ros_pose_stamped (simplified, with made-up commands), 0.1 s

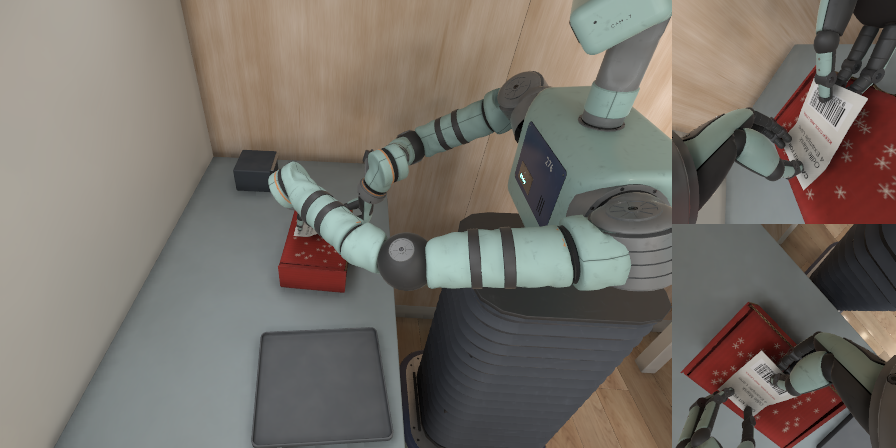R 467 -85 102, 87 -5 -50, -50 4 -87, 0, tips 13 34 104, 18 43 104, 3 42 105. L 553 -91 88, 9 0 -100, 5 100 0, 29, tips 12 -19 105, 18 -60 105, 4 -61 105. Base. Camera 440 638 720, 3 -75 -66, -100 -6 2
right_pose: {position: {x: 0.4665, y: -0.0849, z: 0.1020}, orientation: {x: -0.591, y: 0.632, z: -0.364, w: 0.344}}
right_gripper: {position: 0.0000}
right_thumb: {thumb_x: 0.0132, thumb_y: 0.0337, thumb_z: 0.1038}
right_index: {index_x: 0.0182, index_y: 0.0428, index_z: 0.1044}
right_middle: {middle_x: 0.0032, middle_y: 0.0423, middle_z: 0.1049}
left_pose: {position: {x: 0.5532, y: -0.0907, z: 0.0882}, orientation: {x: 0.024, y: 0.999, z: -0.001, w: 0.044}}
left_gripper: {position: 0.0287}
left_thumb: {thumb_x: 0.0125, thumb_y: -0.0190, thumb_z: 0.1046}
left_index: {index_x: 0.0180, index_y: -0.0601, index_z: 0.1054}
left_middle: {middle_x: 0.0038, middle_y: -0.0606, middle_z: 0.1052}
base: {forward: 0.0000, left: 0.0000, turn_left: 0.000}

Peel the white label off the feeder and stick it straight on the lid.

right_pose: {position: {x: 0.4661, y: -0.0842, z: 0.1028}, orientation: {x: -0.591, y: 0.633, z: -0.364, w: 0.344}}
right_gripper: {position: 0.0004}
right_thumb: {thumb_x: 0.0137, thumb_y: 0.0404, thumb_z: 0.1013}
right_index: {index_x: 0.0176, index_y: 0.0393, index_z: 0.1030}
right_middle: {middle_x: 0.0035, middle_y: 0.0392, middle_z: 0.1034}
left_pose: {position: {x: 0.5533, y: -0.0904, z: 0.0814}, orientation: {x: 0.023, y: 0.999, z: -0.001, w: 0.044}}
left_gripper: {position: 0.0290}
left_thumb: {thumb_x: 0.0124, thumb_y: -0.0187, thumb_z: 0.1047}
left_index: {index_x: 0.0181, index_y: -0.0603, index_z: 0.1054}
left_middle: {middle_x: 0.0038, middle_y: -0.0612, middle_z: 0.1054}
